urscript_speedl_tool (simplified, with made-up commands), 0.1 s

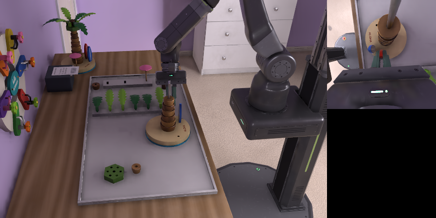R 42 733 1096, 5 92 -38, -99 0 -13, 7. Base. Camera 838, 1 57 82, 100 -2 0

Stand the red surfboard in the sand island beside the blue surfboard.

speedl(in_tool([-0.008, 0.000, 0.018, 0.00, 0.00, 0.00]), a=5)
rq_move(255)
set_base([0.000, 0.000, 0.00])
